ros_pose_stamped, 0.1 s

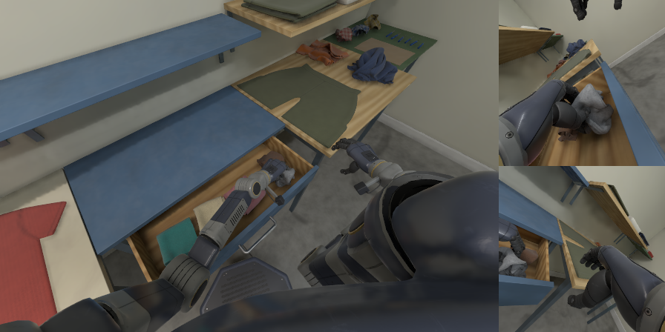R 372 -454 892, 47 -1 -89, 89 0 47, 72, tips 15 3 124, 21 90 125, 4 91 125, -12 91 121, -28 93 108. L 450 -278 755, 22 -37 -90, -46 77 -43, 4, tips 23 -46 121, 21 -68 126, 3 -62 125, -13 -59 122, -28 -61 109. Base. Head -18 56. Camera 100 -24 1431, 53 -17 -83, -31 -95 0
right_pose: {position: {x: 0.3717, y: -0.4544, z: 0.8923}, orientation: {x: 0.689, y: 0.685, z: 0.167, w: 0.171}}
right_gripper: {position: 0.0722}
right_thumb: {thumb_x: 0.0151, thumb_y: 0.0032, thumb_z: 0.1242}
right_index: {index_x: 0.0211, index_y: 0.0901, index_z: 0.1251}
right_middle: {middle_x: 0.0041, middle_y: 0.0906, middle_z: 0.1252}
right_ring: {ring_x: -0.0124, ring_y: 0.0906, ring_z: 0.1215}
right_little: {little_x: -0.0279, little_y: 0.0925, little_z: 0.1081}
left_pose: {position: {x: 0.4495, y: -0.2780, z: 0.7546}, orientation: {x: -0.260, y: 0.940, z: -0.214, w: 0.059}}
left_gripper: {position: 0.0042}
left_thumb: {thumb_x: 0.0235, thumb_y: -0.0459, thumb_z: 0.1211}
left_index: {index_x: 0.0210, index_y: -0.0682, index_z: 0.1256}
left_middle: {middle_x: 0.0034, middle_y: -0.0621, middle_z: 0.1251}
left_ring: {ring_x: -0.0127, ring_y: -0.0593, ring_z: 0.1219}
left_little: {little_x: -0.0275, little_y: -0.0613, little_z: 0.1090}
base: {forward: 0.0000, left: 0.0000, turn_left: 0.000}
head: {pan: -0.315, tilt: 0.976}

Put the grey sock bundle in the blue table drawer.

right_pose: {position: {x: 0.3717, y: -0.4545, z: 0.8923}, orientation: {x: 0.689, y: 0.684, z: 0.167, w: 0.171}}
right_gripper: {position: 0.0724}
right_thumb: {thumb_x: 0.0151, thumb_y: 0.0026, thumb_z: 0.1243}
right_index: {index_x: 0.0211, index_y: 0.0903, index_z: 0.1249}
right_middle: {middle_x: 0.0041, middle_y: 0.0905, middle_z: 0.1252}
right_ring: {ring_x: -0.0126, ring_y: 0.0910, ring_z: 0.1211}
right_little: {little_x: -0.0287, little_y: 0.0925, little_z: 0.1086}
left_pose: {position: {x: 0.4459, y: -0.2713, z: 0.7433}, orientation: {x: -0.260, y: 0.942, z: -0.202, w: 0.056}}
left_gripper: {position: 0.0000}
left_thumb: {thumb_x: 0.0203, thumb_y: -0.0721, thumb_z: 0.1061}
left_index: {index_x: 0.0205, index_y: -0.0455, index_z: 0.1176}
left_middle: {middle_x: 0.0041, middle_y: -0.0530, middle_z: 0.1212}
left_ring: {ring_x: -0.0127, ring_y: -0.0592, ring_z: 0.1219}
head: {pan: -0.312, tilt: 0.975}
